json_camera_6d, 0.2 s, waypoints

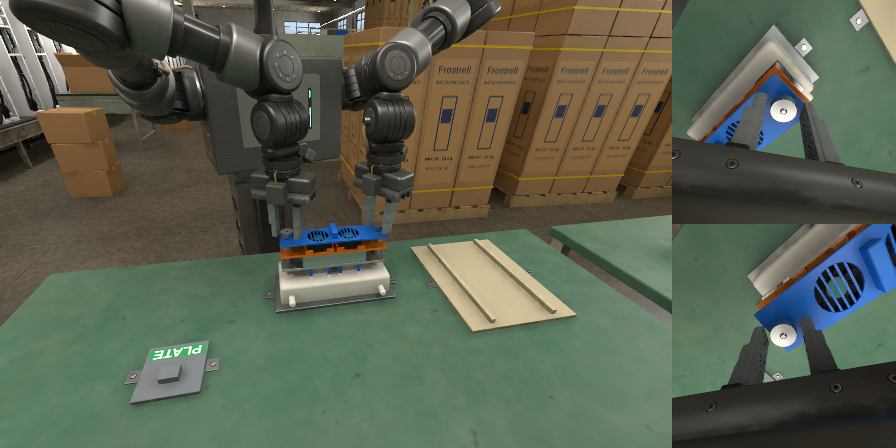R -97 14 617, -2 87 48, 97 13 -19, 35. L 88 -1 651, -2 88 48, 70 36 -62, 35. Base. Camera 472, 2 -88 -48
{"right": {"position": [-0.097, 0.014, 0.617], "rotation": [0.228, -0.467, 0.854, 0.973, 0.129, -0.190], "gripper": 0.035}, "left": {"position": [0.088, -0.001, 0.651], "rotation": [0.715, -0.324, 0.619, 0.698, 0.359, -0.619], "gripper": 0.035}, "base": [0.000, 0.000, 0.000]}

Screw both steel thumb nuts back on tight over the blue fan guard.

{"right": {"position": [-0.097, 0.014, 0.617], "rotation": [-0.306, -0.466, 0.830, 0.952, -0.130, 0.279], "gripper": 0.035}, "left": {"position": [0.089, -0.001, 0.651], "rotation": [0.254, -0.463, 0.849, 0.967, 0.140, -0.213], "gripper": 0.035}, "base": [0.000, 0.000, 0.000]}
